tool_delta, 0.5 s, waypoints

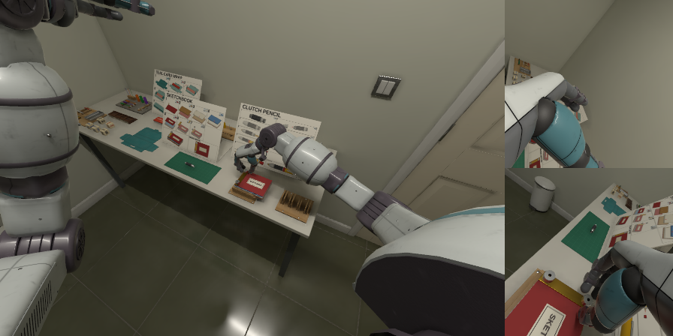R -29 666 636, 2 100 1, -90 1 43, 22, tips 22 37 153, 34 79 154, 9 79 154. L -276 57 550, 59 30 75, 79 -4 -61, 119, tips 21 14 152, 30 -130 154, 6 -130 154. Base. Head -22 46. Camera 748, 0 72 69, 100 0 0

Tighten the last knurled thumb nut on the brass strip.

R499501500498501391501t500500500i500499500m500500500 L500499500500500500500 E500500
